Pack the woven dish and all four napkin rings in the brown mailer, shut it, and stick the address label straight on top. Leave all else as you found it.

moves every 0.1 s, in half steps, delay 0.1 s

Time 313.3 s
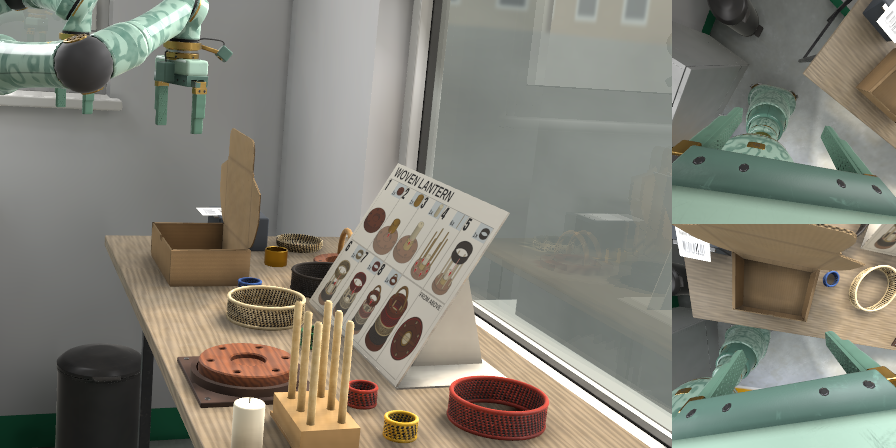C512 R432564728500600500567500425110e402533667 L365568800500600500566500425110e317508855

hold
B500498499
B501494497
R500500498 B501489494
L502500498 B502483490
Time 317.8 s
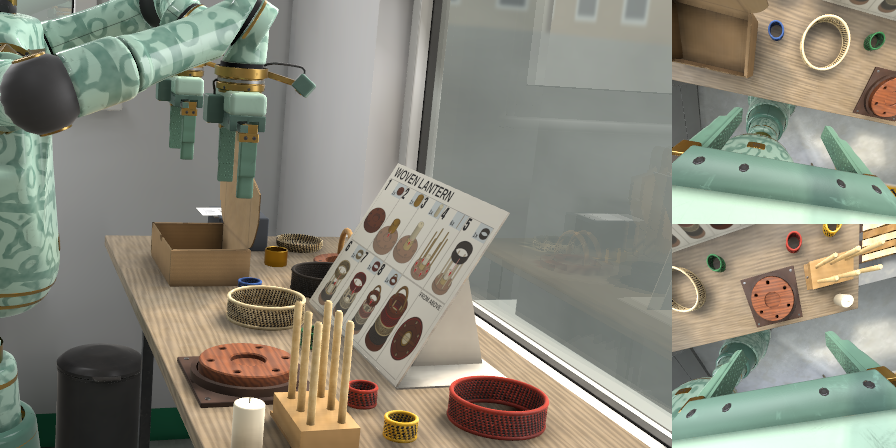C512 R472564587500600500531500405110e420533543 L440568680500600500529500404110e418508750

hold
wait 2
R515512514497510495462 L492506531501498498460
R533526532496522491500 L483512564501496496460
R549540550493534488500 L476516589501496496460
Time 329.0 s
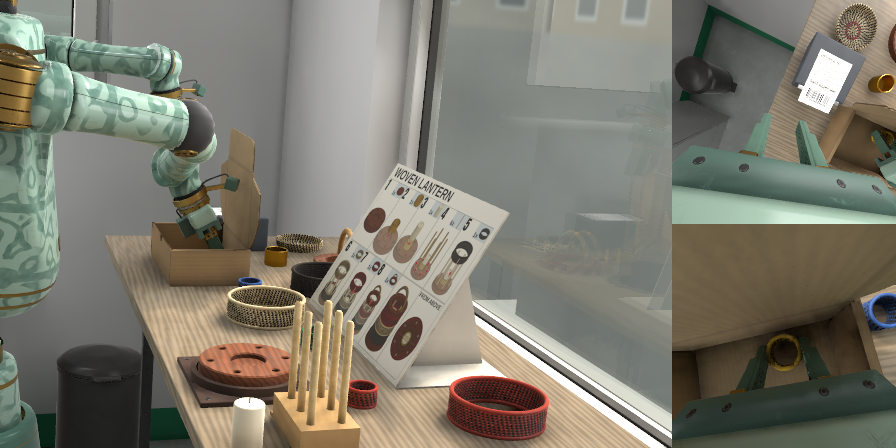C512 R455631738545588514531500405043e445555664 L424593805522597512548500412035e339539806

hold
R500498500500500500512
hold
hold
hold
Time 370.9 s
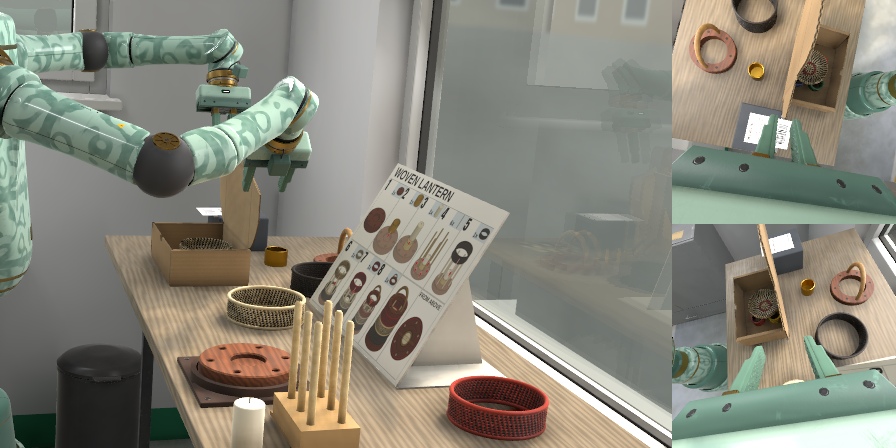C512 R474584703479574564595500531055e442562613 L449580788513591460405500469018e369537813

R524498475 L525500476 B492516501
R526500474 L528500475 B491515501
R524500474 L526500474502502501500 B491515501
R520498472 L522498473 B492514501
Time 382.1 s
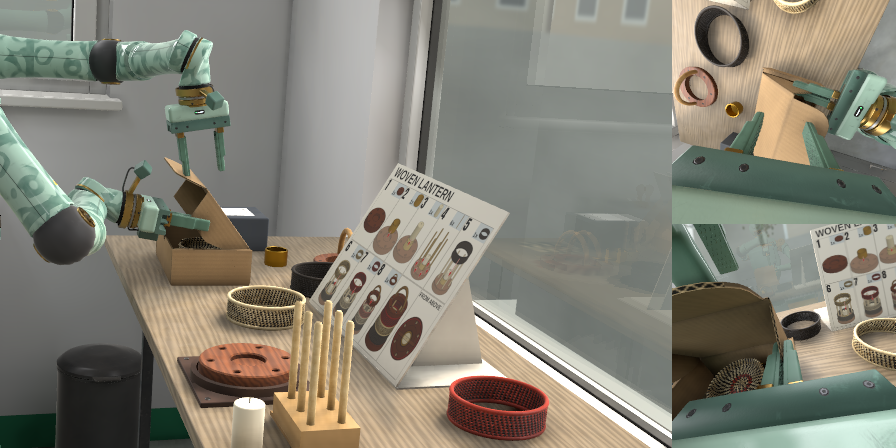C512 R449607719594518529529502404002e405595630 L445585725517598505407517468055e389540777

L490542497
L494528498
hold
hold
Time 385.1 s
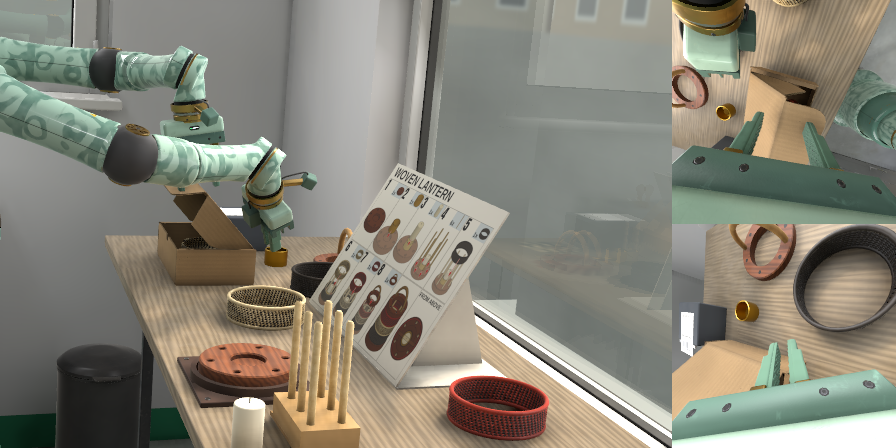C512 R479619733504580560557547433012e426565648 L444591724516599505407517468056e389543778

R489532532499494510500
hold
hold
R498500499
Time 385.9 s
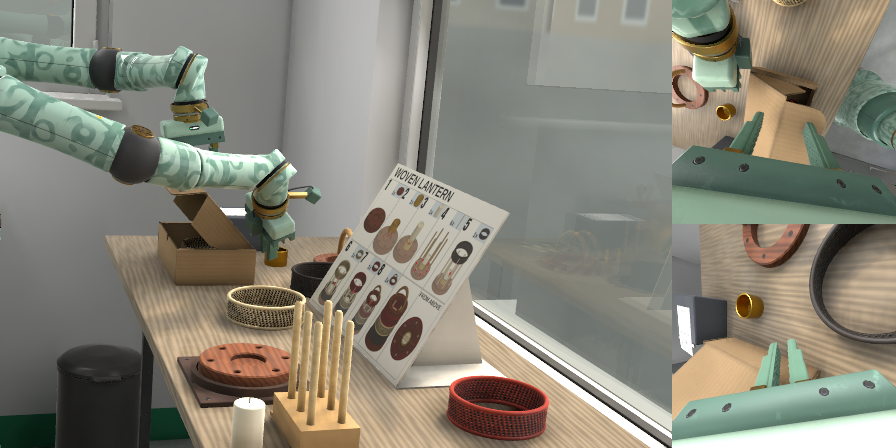C512 R477623737499581559557549434012e425567655 L444591724516599505407517468056e389543778

R479500494 L503512503
R477500493 L508526509502502499500
R483500493 L509536511
L509538511
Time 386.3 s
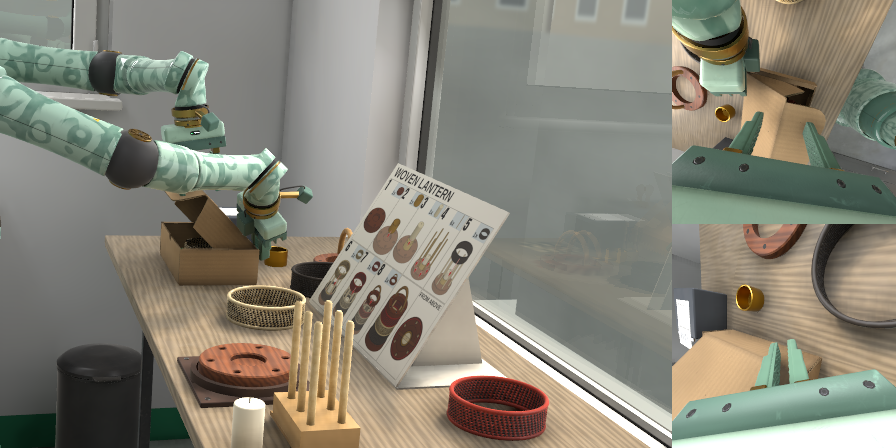C512 R473623736500580559557549434012e425568649 L445595725516599505406517470056e389546778

L510538509502500494500
L510540507502500492500
L510540507505500491500
L512538508505500489500
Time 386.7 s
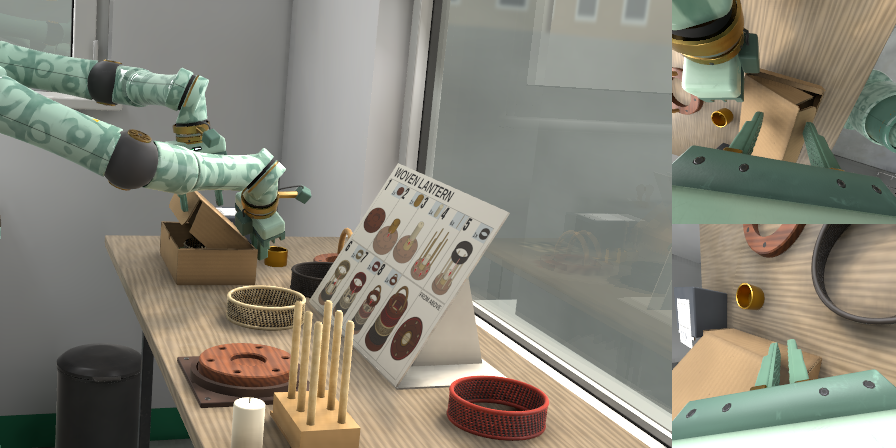C512 R473623735500580559557549434012e425568649 L446602726519598506407520470056e388551778

L508526507
L505512506
hold
hold
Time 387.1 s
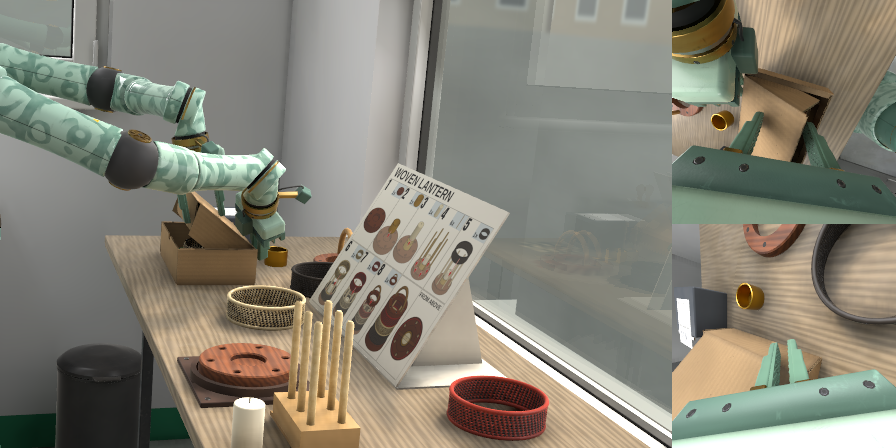C512 R473623735499580559557549434012e425568649 L447606726522597507407523470056e388553778

L499512502
L498522501
L494528500
L490530499
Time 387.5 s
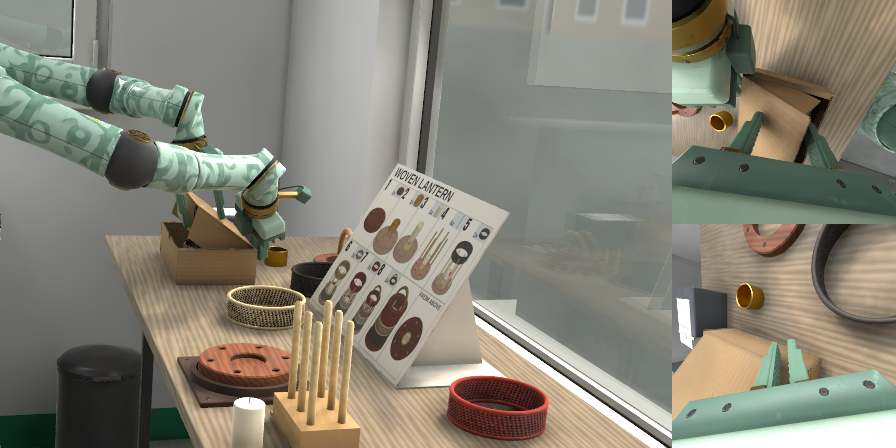C512 R473623735499580559557549434012e425568649 L447609726523597507408524470057e388555778

L488532499499498502500
L490530499499498504500
L494524500
hold
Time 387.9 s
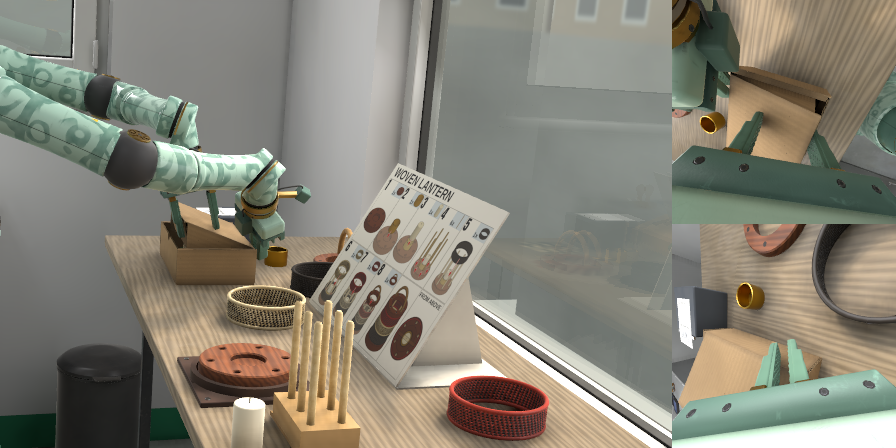C512 R473623735499580559557549434012e425568649 L445613725523597508408524470057e387558779

hold
hold
L490512497497500510522
L481514494495500517500
L475512493494500519500
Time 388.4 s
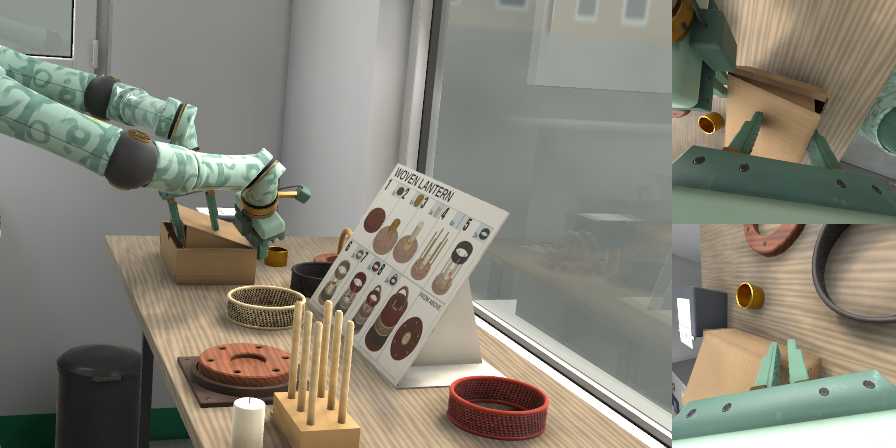C512 R473623735499580559557549434012e425568649 L443614725520598507407521470079e387558778

L477510493496500515500
L481514494497498512500
L487516496498498508500
L492520500
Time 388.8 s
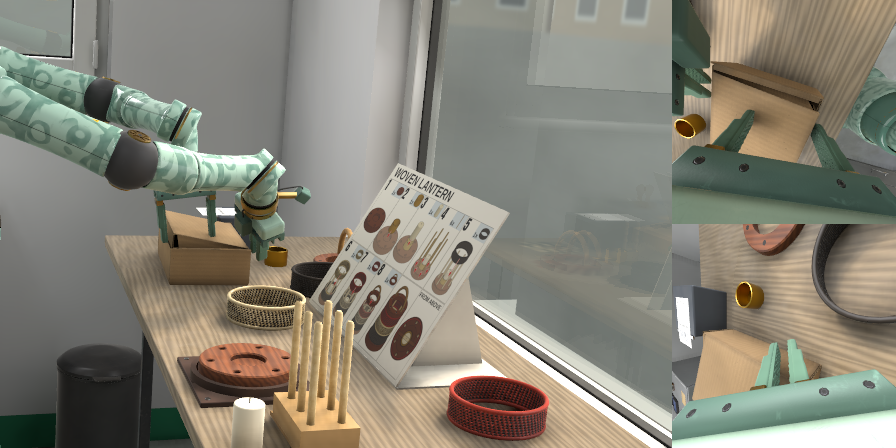C512 R472623735499581559557549434012e425568649 L440616724511599504406512469080e387559778

L494520500
L496516499
L498506499499500502500
hold
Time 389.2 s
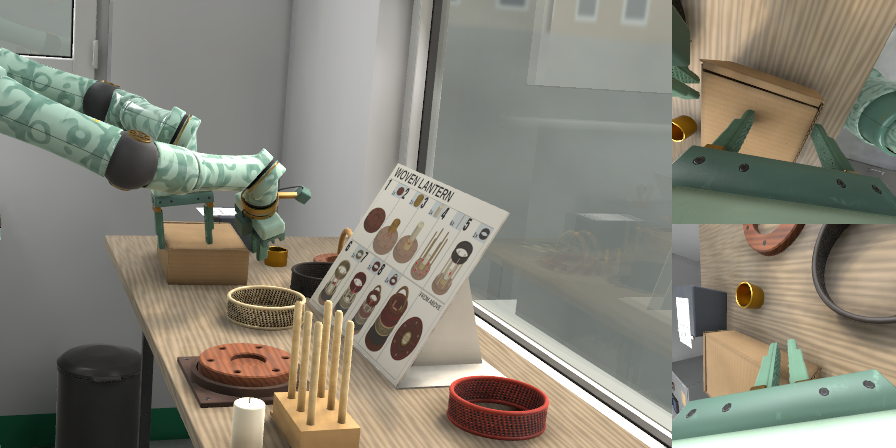C512 R472623735499581559557549434012e425568649 L439619724511599504406512469080e387561777

hold
R500486494 L497470510501500496500
R502474486498500499500 L495440524504500487500
R504466480492504500500 L493426554508500471500
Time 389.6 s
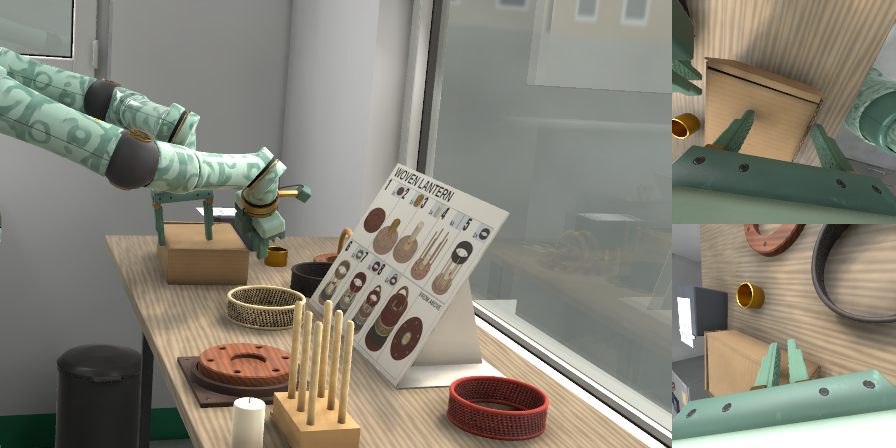C512 R473620734499581559557549434012e426566647 L439613726515599505406516469079e386558782

R504468478486510498500 L487434582514500460500
R504468478480512496500 L482448603515500454500
R503470476476514497500 L480464611516498453500e444498605
R497468474473516498500 L478478612517498451500
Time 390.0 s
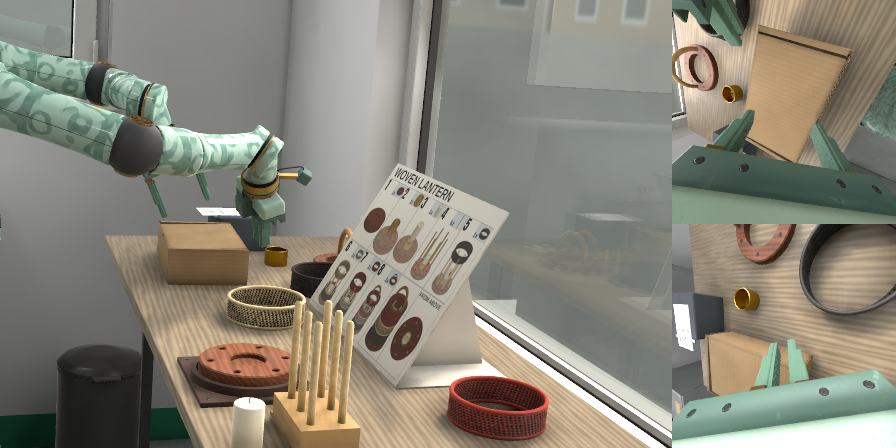C512 R474614729505588547552538424012e428559645 L435602746545588515417548472079e378553803

R489468472471518498500 L477488614517500451500
R482472470470518497500 L475500615517500451500
R473478471470518497500 L476510610516498453500
R472482473474516497500 L476520603516498453500
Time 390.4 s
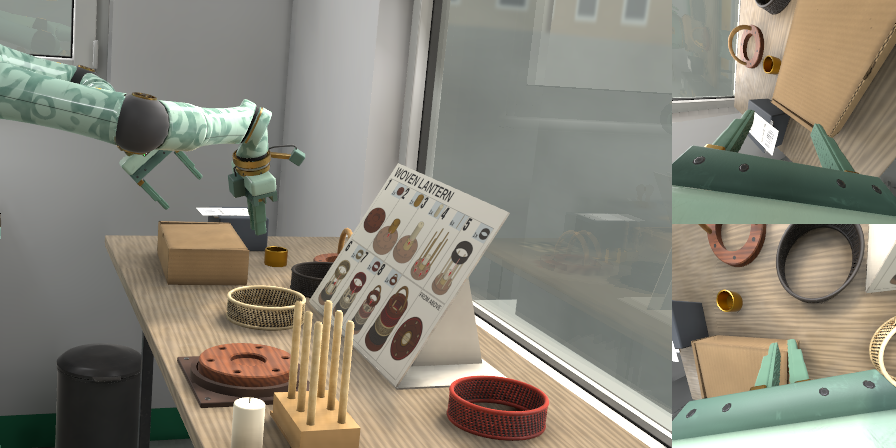C512 R471608723512596527542519411012e429550645 L431602769573564524439577479079e359559821

R476484476476514497500 L478524596515500454500e410526553
R476486481480512498500e504466509 L481524578513500462500e429516537
R480488484482510499500 L488524563511500470500
R485488487485508500500 L498516543508500481500
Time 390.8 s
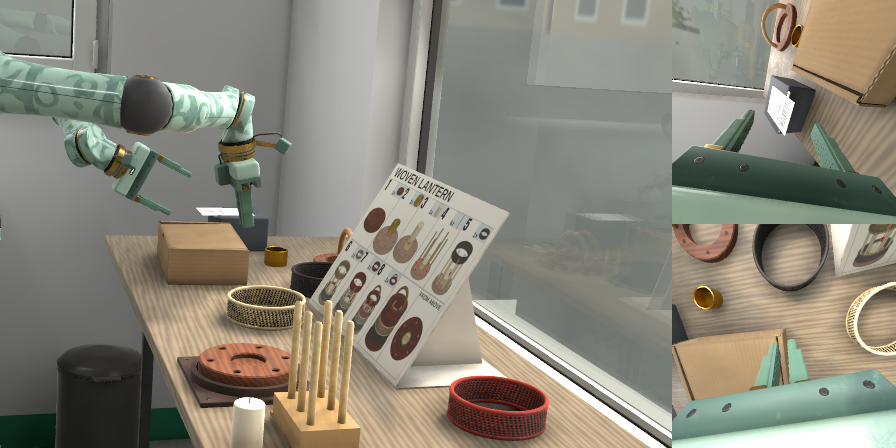C512 R466605719516598512534506406012e430545645 L427606785586542529461591486079e346563829

R488492490489506501500 L504512528505500489500
R493496494 L504506514
L501502504
R498500499500500500500
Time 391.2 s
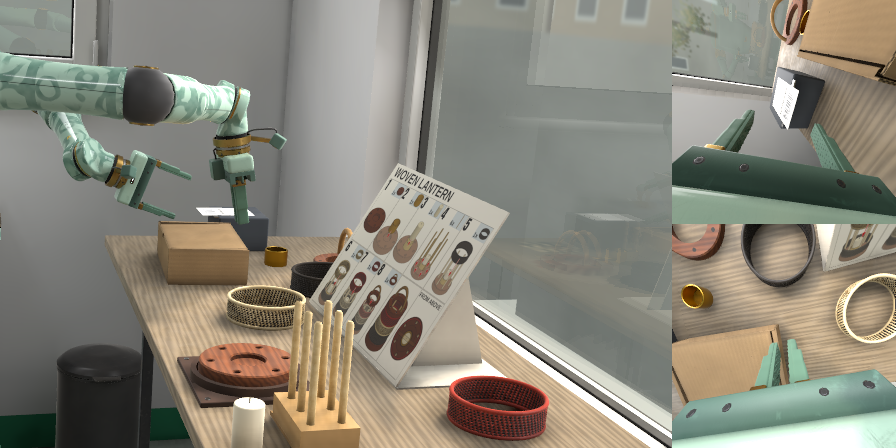C512 R465604718517598505531500405012e430542647 L428609791589534530468594489079e341564831

hold
L502502501500500500460
L515516504500500500460
L531530509500500500460
L535528510500500500486
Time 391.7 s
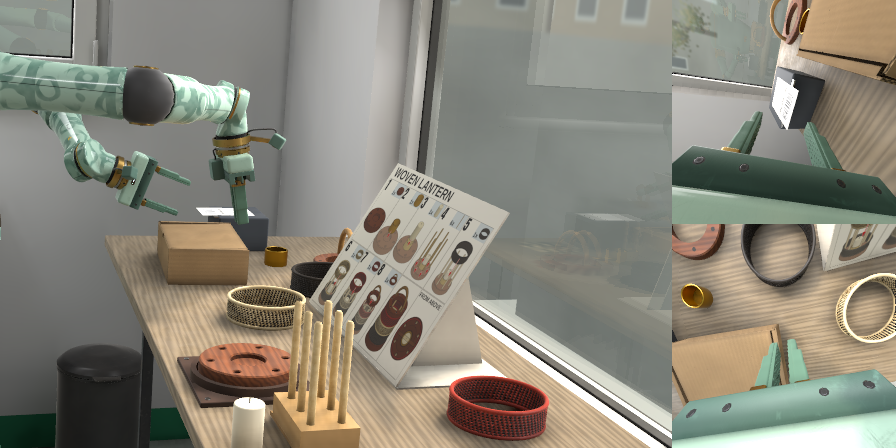C512 R464604718517598505531500405012e430542647 L430611791589534530468594489035e343565829

L532518511
L530508511
L528504510e519494493
L517502505e514494494
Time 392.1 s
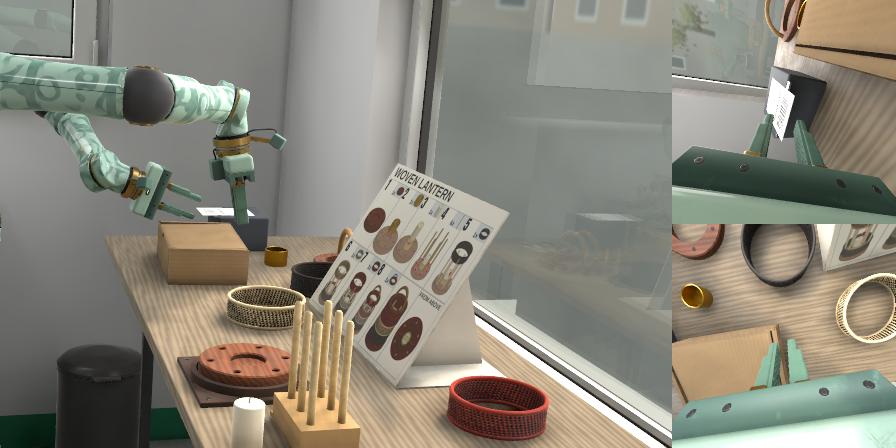C512 R464604718517598505531500405012e430542647 L436615794589534531468594489030e345566828

L506500502
hold
R498498499
L500498500500500500470
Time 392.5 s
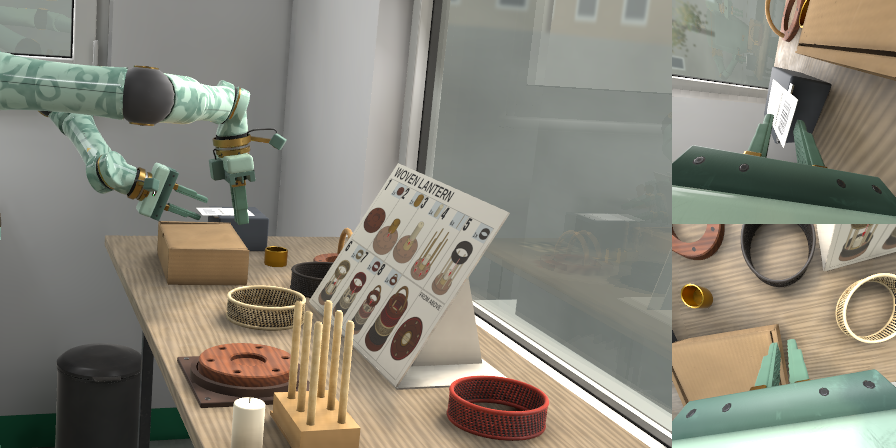C512 R464604718517598505531500405012e430542647 L439615794589534530467594489030e347565827

hold
hold
L498500499
hold
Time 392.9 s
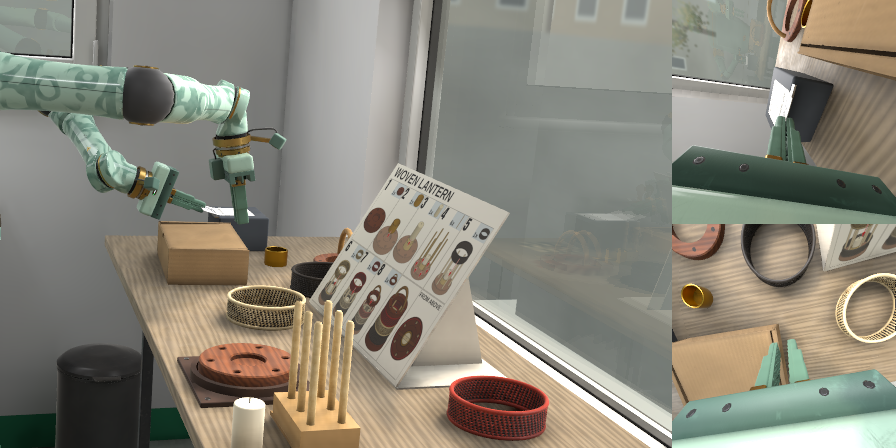C512 R464604718517598505531500405012e430542647 L439614794589533531468594489000e347565827

hold
R500500500500500500513 L496474499
L497444497
L495422480
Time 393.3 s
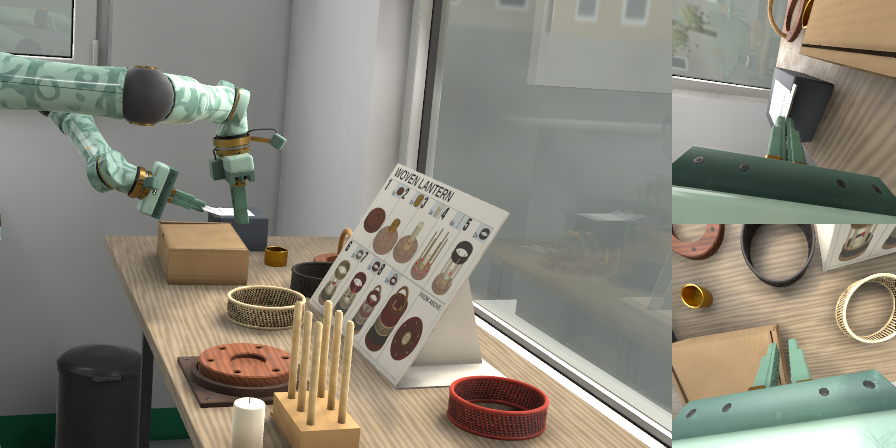C512 R465605718516598505531500405025e430542647 L439611794589534530468594489000e346562829

L495426459e517476499
L494454427500502500500e537498480
L496486401500504500500e552528459
L493502390500504500500e557544446
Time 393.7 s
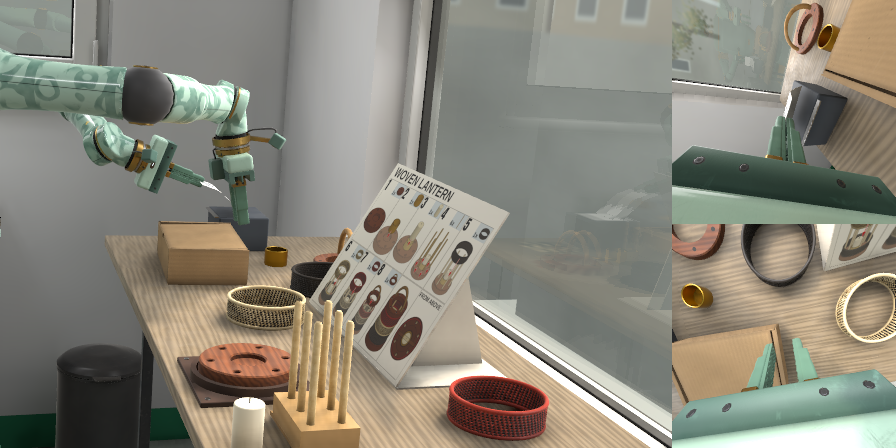C512 R464604718517598505531500405025e430542647 L438599783589534529467594489000e353562825

R497498503 L491502387501504498500e558546436
R490496520500502500500 L492504385501504498500e556550429
R486496540500504500500 L493504390500504500500e549550425
R482496553500504500500 L492504398500504500500e541546424
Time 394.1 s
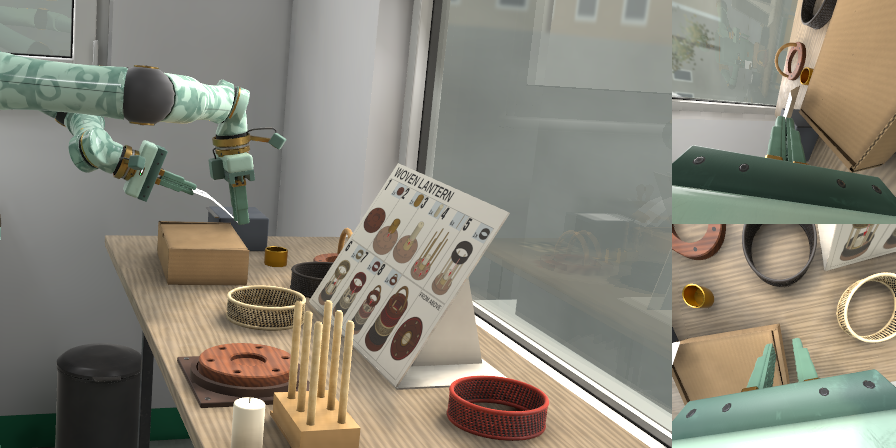C512 R463604720516598505530500405025e430542651 L437600759590534527467594490000e365572811

R482494555500504500500 L492502414e530538434
R480494553501504498500 L494502436500502500500
R482494547501504498500 L496500457
R489496530 L498500479
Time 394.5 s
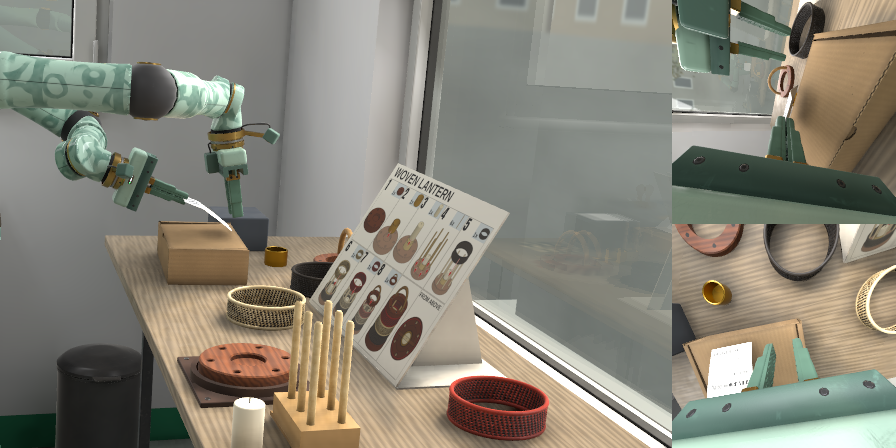C512 R459603732517598505527500404025e429541661 L436600743590534525467594491000e370579799

R494498513 L498500491
hold
hold
R488512526 L494518500
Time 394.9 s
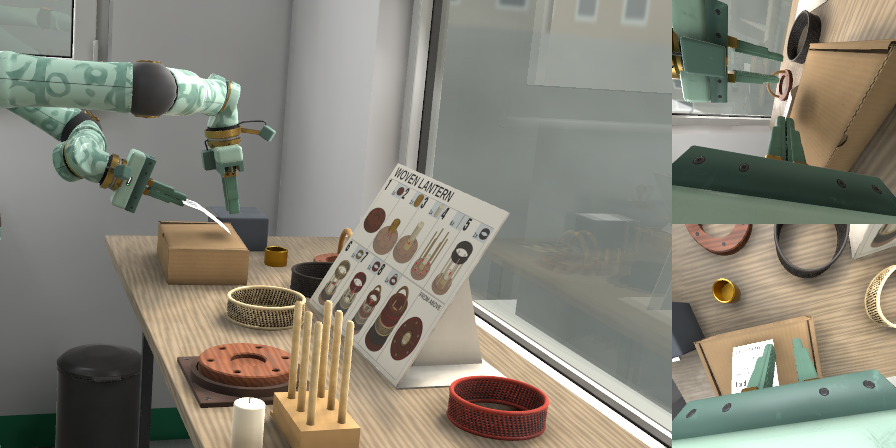C512 R458603734517598504527500404025e429541662 L436601741590534525467594491000e370579798

R476524553 L490534499
R471532564 L490540499
R472536559 L490536497
R481540536 L490534497500502500500e496506499
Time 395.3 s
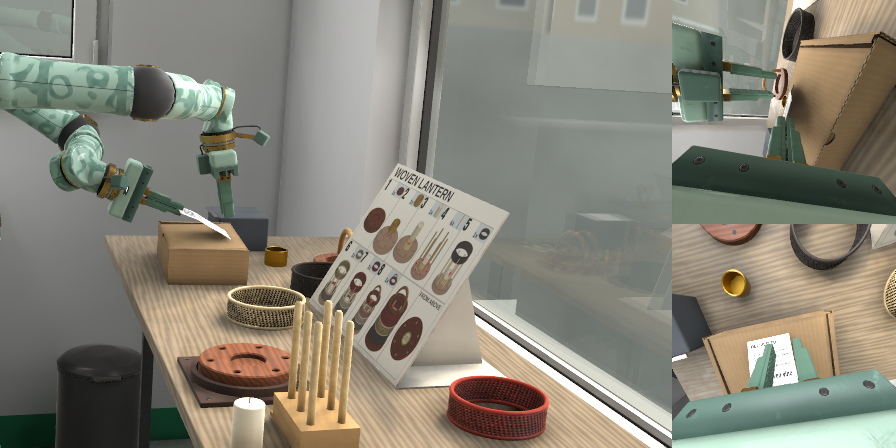C512 R454607743517599504527500404025e426544671 L434606741590534525467594491000e368582798

R490542514 L490532497e498504499
R495534503 L494520498
R498524499
R500512500
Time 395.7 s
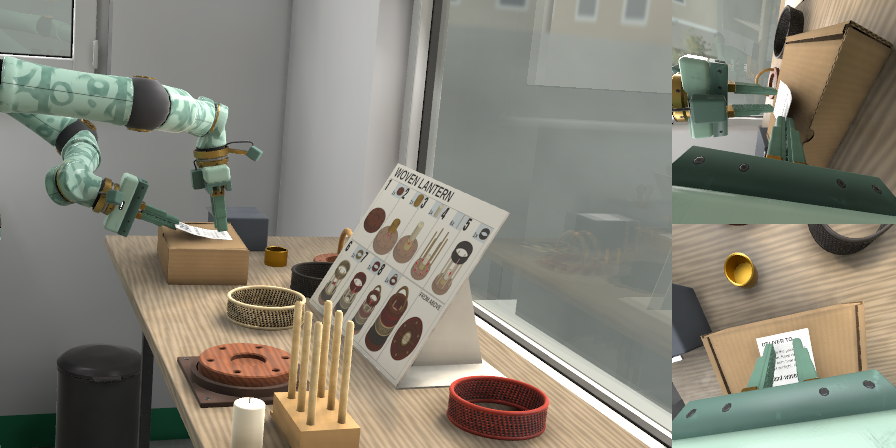C512 R452616748517599504526500404025e424549676 L433613740591534524467594491000e368583797

hold
hold
hold
L500498500500500500514
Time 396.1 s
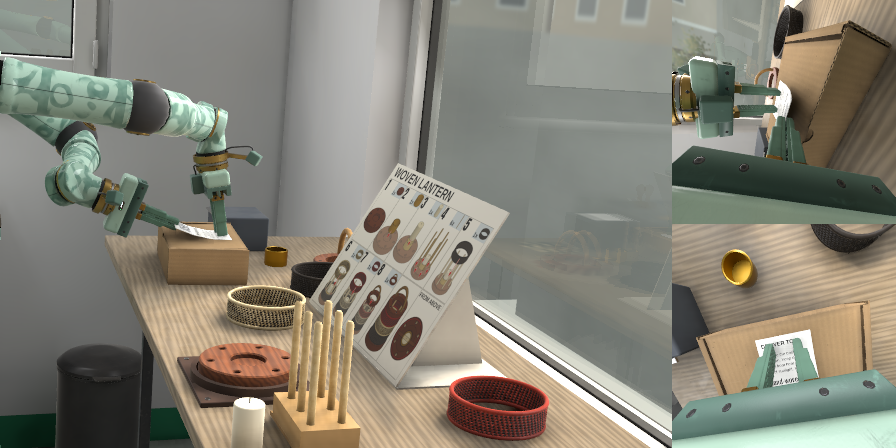C512 R452618748517598505527500404025e424550676 L433613740591534524467594491000e368583797

hold
hold
L498500499
hold
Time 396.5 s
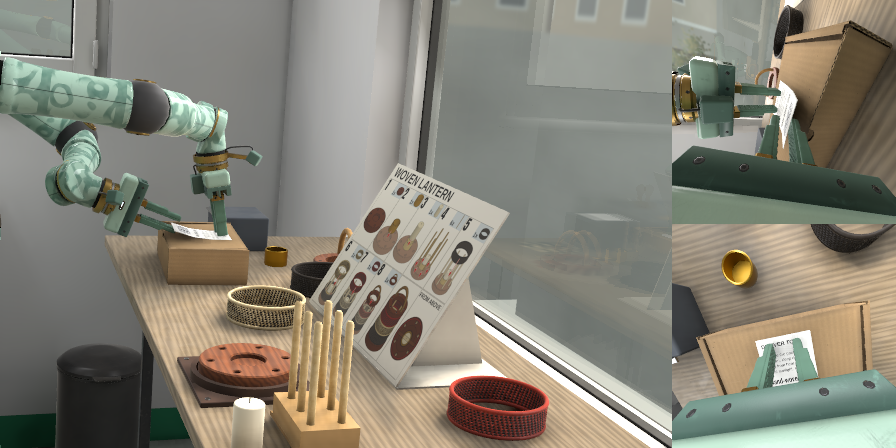C512 R452618748517598505527500404025e424550676 L433613740591534524467594491014e368583797

hold
hold
R498502499
R498504499
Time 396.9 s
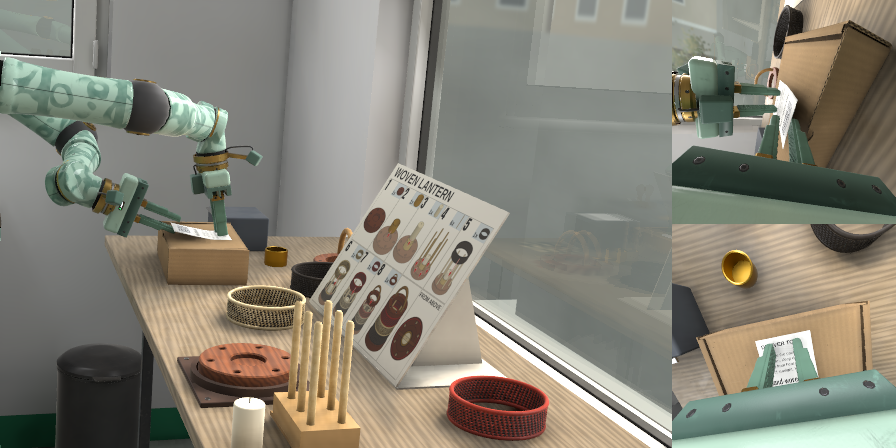C512 R452618748517598505527500404025e424550676 L433613740591534524467594491014e368583797

hold
hold
R500504500
R500506500
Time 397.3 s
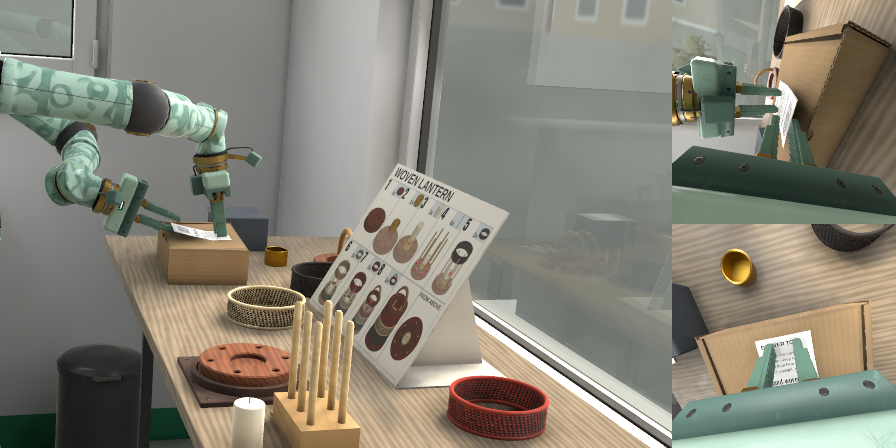C512 R452618748517598505527500404025e424550676 L433613740591534524467594491014e368583797

hold
hold
R496494499 L482492497
R488482497 L464486494
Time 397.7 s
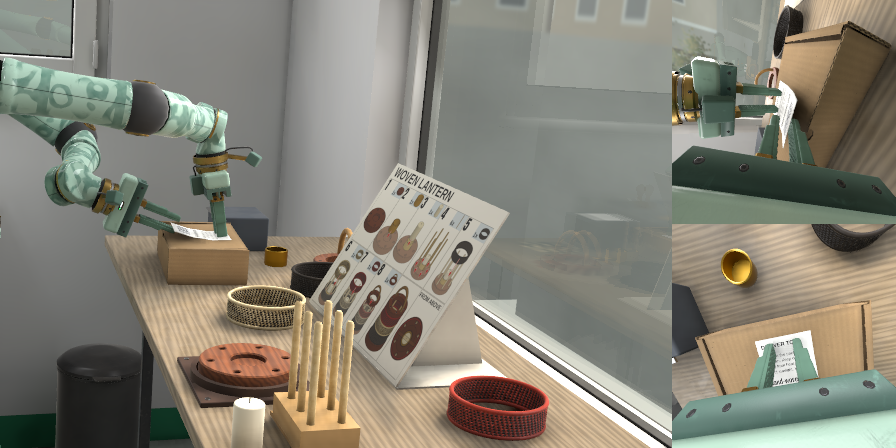C512 R451618748517599505527500404025e424550676 L431612740591534524467594491014e367584797

R465478492 L456482502
R446486486 L454480514
R455504489 L458480538e472498538
R479520494 L458482557e467484555
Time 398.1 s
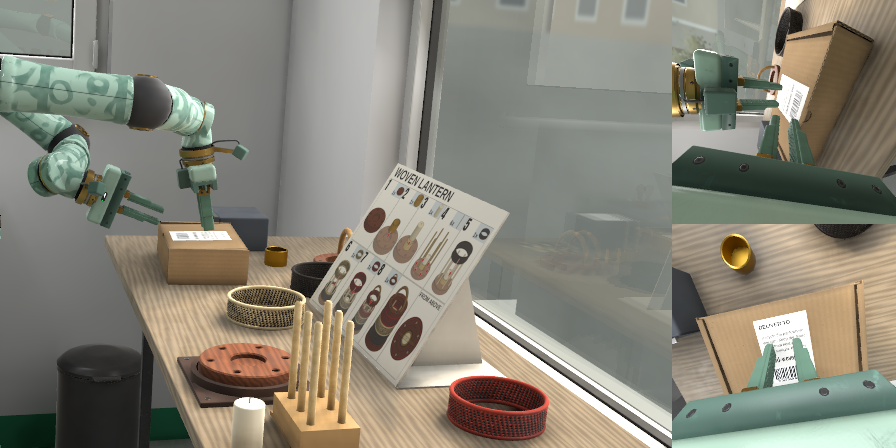C512 R443615746517598505527500404025e426547672 L422608743591535524467594491014e362586802

R494524498 L462482566e463476562
R498516499 L462480566e459474563
R498508499 L464482560e460472557
R498504499 L468484551e466474546
